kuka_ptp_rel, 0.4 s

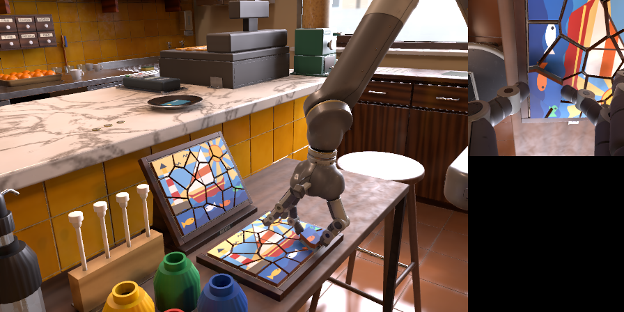R joints -44 25 3 124 -18 31 47, 384 316 51, 9 0 -100, 100 1 9, 44, tips 0 -36 175, 30 103 174, 0 32 177, -30 94 177. Torso joints 708. Base. Camera -15 1039 517, 62 -71 -33, -76 -65 -3

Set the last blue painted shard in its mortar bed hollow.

PTP_REL {A1 -0.10, A2 0.66, A3 -0.15, A4 0.11, A5 0.06, A6 -0.90, A7 0.42}
GRIP(29.5)
